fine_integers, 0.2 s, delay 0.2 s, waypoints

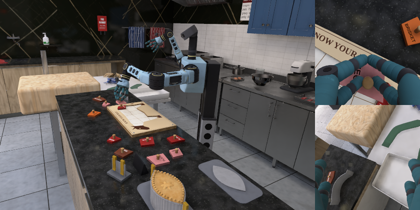R 397 -467 405, 80 -8 -60, -41 -80 -44, 112, tips 19 -66 131, 19 66 131, -19 66 131, -19 -66 131. L 560 253 126, 26 40 -88, 83 -55 0, 0, tips 19 7 130, 19 -7 130, -19 -12 131, -19 14 131. Base. Camera 258 1689 612, 2 -94 -34, -100 -4 3
39725,-46710,40501,-24850,8774,-12814,11170,1857,-6585,13116,1857,6569,13122,-1857,6569,13122,-1857,-6569,13122,56040,25346,12569,-25011,-13477,-6350,0,1857,651,13009,1857,-664,13040,-1857,-1233,13106,-1857,1359,13125,0,0,0

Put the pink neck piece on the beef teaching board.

39732,-46606,40605,-24844,8768,-12844,11170,1857,-6583,13117,1857,6567,13123,-1857,6567,13123,-1857,-6567,13123,51492,27042,12581,-21615,-17440,-5432,0,1857,436,12918,1857,-241,12911,-1857,-627,12889,-1857,657,12894,3,-8,-1
